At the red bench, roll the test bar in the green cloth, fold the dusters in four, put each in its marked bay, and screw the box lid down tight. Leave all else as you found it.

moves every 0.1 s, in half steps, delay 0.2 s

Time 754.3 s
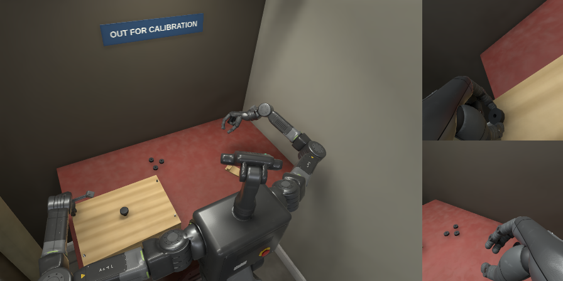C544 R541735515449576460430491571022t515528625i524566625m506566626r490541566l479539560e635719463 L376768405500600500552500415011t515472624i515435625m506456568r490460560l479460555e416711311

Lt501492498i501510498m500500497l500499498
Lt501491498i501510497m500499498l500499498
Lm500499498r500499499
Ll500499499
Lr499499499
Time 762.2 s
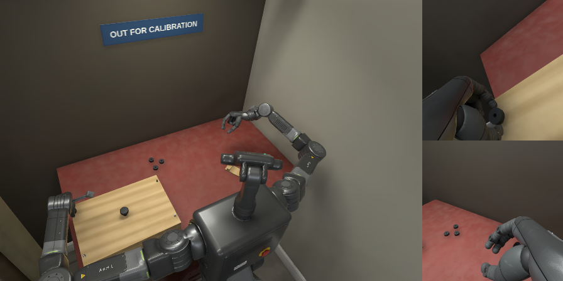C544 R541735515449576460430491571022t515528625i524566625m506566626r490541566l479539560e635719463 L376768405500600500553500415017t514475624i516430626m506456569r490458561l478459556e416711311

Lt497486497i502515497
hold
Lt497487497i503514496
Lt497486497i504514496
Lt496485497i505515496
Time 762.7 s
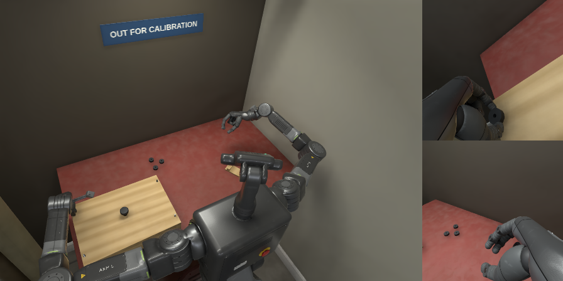C544 R541735515449576460430491571022t515528625i524566625m506566626r490541566l479539560e635719463 L377768405500600500553500415011t515471624i515435625m506456569r490458561l478459556e416711311

Lt496484497i505515496
Lt497483497i504516496
Lt499483497i502517496
Lt501483497
Lt496496499i503504499
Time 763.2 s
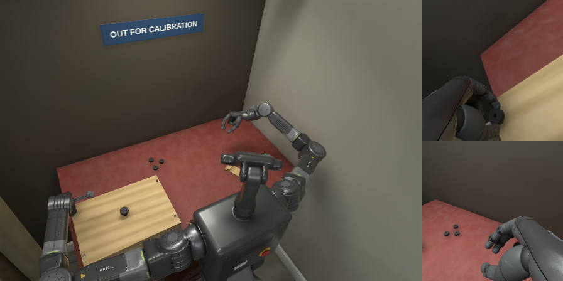C544 R541735515449576460430491571022t515528625i524566625m506566626r490541566l479539560e635719463 L377768405500600500553500415008t506469624i525437626m506456569r490458561l478459556e416711311

Lt496498499i504501499
Lt495501499i505499499
Lt498502500i502497500
Lt504506500i495494500
Lt512508500i488492500
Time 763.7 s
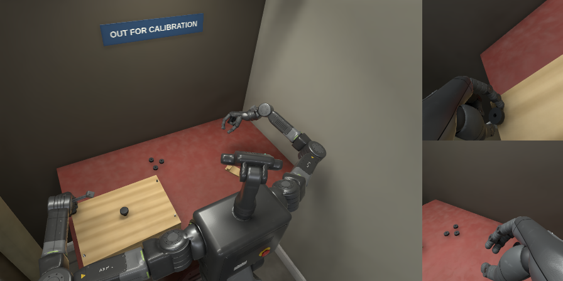C544 R541735515449576460430491571022t515528625i524566625m506566626r490541566l479539560e635719463 L376768405500600500553500415005t499467623i532439625m506456569r490458561l478459556e416711311

Lt516507500i484494500
Lt513503500i488498500
Lt507495499i494506499
Lt503488498i500513498
Lt501485497i502516497
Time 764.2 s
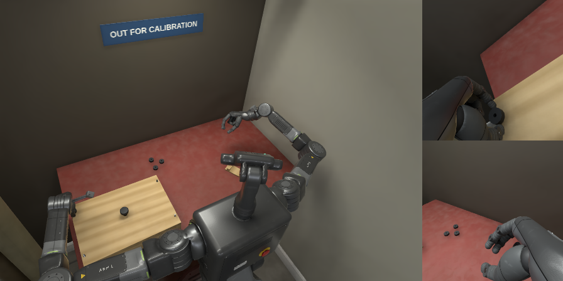C544 R541735515449576460430491571022t515528625i524566625m506566626r490541566l479539560e635719463 L376768405500600500553500415017t515475624i515431625m506456569r490458561l478459556e416711311

Lt498487497
Lt497487497i503514496
Lt496486497i504515496
Lt497485496i505515495
Lt497484496i505515495
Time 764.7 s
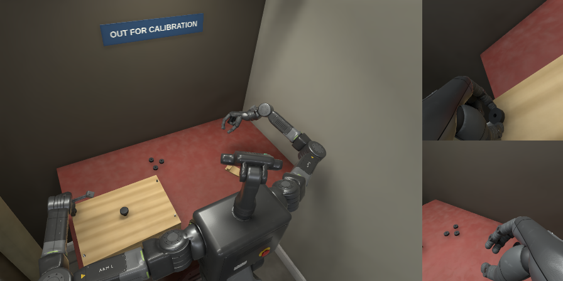C544 R541735515449576460430491571022t515528625i524566625m506566626r490541566l479539560e635719463 L376768405500600500553500415011t514472624i516434626m506456569r490458561l478459556e416711311

Lt498483497i504516496
Li502516496
Lt501483498i500516496
hold
Lt496499500i503502499
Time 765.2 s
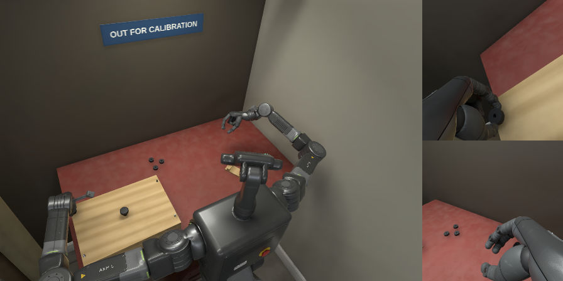C544 R541735515449576460430491571022t515528625i524566625m506566626r490541566l479539560e635719463 L377768405500600500553500415005t504467624i526439626m506456569r490458561l478459556e416711311

Lt496502500i505498500
Lt497503500
Lt502506500i499495500
Lt509508500i491492500
Lt515508500i485492500
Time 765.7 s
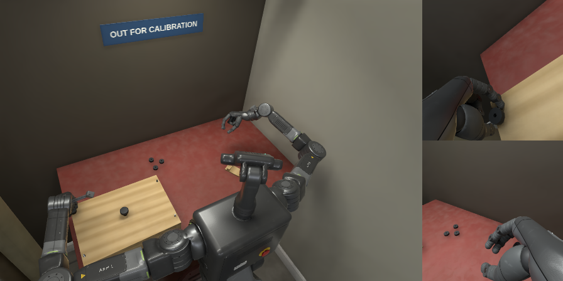C544 R541735515449576460430491571022t515528625i524566625m506566626r490541566l479539560e635719463 L376768405500600500553500415005t498467624i532439626m506456569r490458561l478459556e416711311

Lt515505500i486495500
Lt510499499i492503499
Lt504490498i498510498
Lt501485497i501515497
Lt497487497i502514497
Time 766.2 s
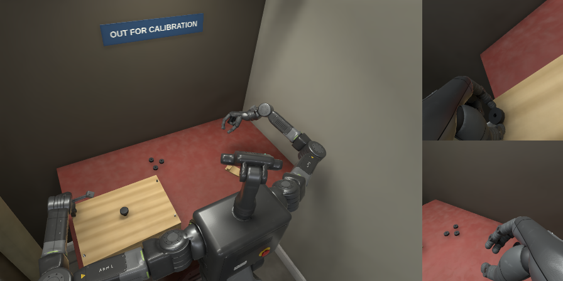C544 R541735515449576460430491571022t515528625i524566625m506566626r490541566l479539560e635719463 L376768405500600500553500415015t517474624i515432625m506456569r490458561l478459556e416711311

Lt497488497i502514497
Lt496488497i503514496
Lt496487497i504514496
Lt496485497i505514496
Lt497484497i505515496
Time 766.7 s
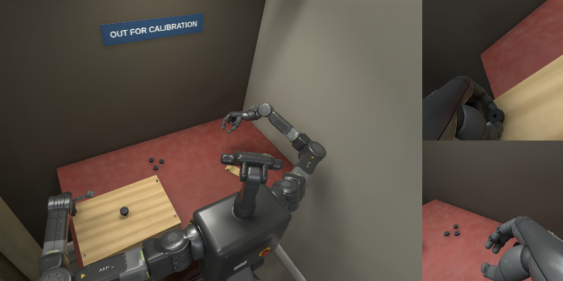C544 R541735515449576460430491571022t515528625i524566625m506566626r490541566l479539560e635719463 L377768405500600500553500415010t514471624i516435625m506456569r490458561l478459556e416711311

Lt498483497i503515496
Lt500483497i502516496
Lt501484497
Lt496497500i503503500
L500500500t495501500i503499500
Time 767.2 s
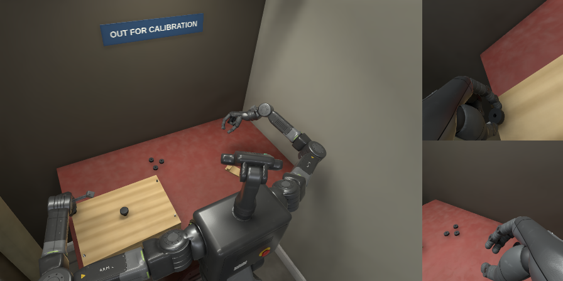C544 R541735515449576460430491571022t515528625i524566625m506566626r490541566l479539560e635719463 L377768405500600500553500415004t504466624i528439626m506456569r490458561l478459556e416711311

Lt495502500i504498500
Lt499504500i500496500
Lt506507500i494493500
Lt514509500i487492500
Lt517507500i485494500
